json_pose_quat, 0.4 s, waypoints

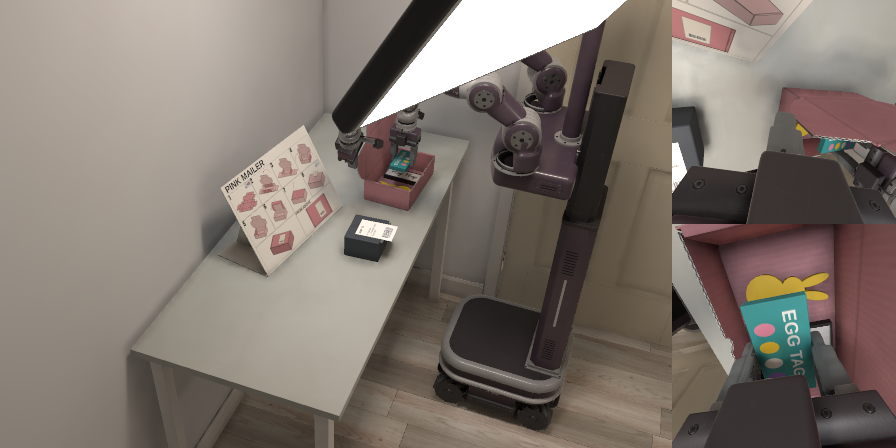R 454 3 112, 1 0 -100, 100 -4 1, 56. L 556 208 190, 8 -41 -91, -4 -91 41, 0. Base. Camera -169 2042 1461, 31 -73 -61, -92 -39 0
{"right": {"position": [0.454, 0.003, 0.112], "rotation": [0.002, 0.720, 0.694, 0.002], "gripper": 0.056}, "left": {"position": [0.556, 0.208, 0.190], "rotation": [0.208, 0.977, -0.009, 0.043], "gripper": 0.000}, "base": [0.000, 0.000, 0.000]}

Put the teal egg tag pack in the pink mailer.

{"right": {"position": [0.455, 0.001, 0.072], "rotation": [0.002, 0.722, 0.691, 0.000], "gripper": 0.046}, "left": {"position": [0.556, 0.208, 0.189], "rotation": [0.208, 0.977, -0.008, 0.043]}}
